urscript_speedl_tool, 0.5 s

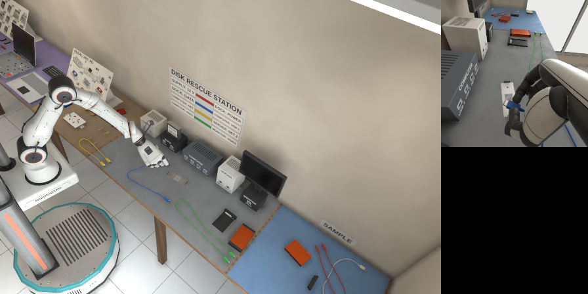R -167 1453 1196, 37 88 29, 58 3 -82, 2, tips 23 51 154, 26 83 156, 9 64 89, -14 61 80, -31 59 72. Base. Camera 1550, 8 73 68, 99 -11 0

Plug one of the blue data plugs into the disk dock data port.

speedl(in_tool([-0.009, -0.146, 0.085, 0.27, 0.06, -0.53]), a=5)
rq_move(255)
set_thumb([0.000, 0.000, 0.000])
set_index([0.000, 0.000, 0.000])
set_middle([0.000, 0.000, 0.000])
set_ring([0.000, 0.000, 0.000])
set_little([0.000, 0.000, 0.000])
set_base([0.000, 0.000, 0.000])
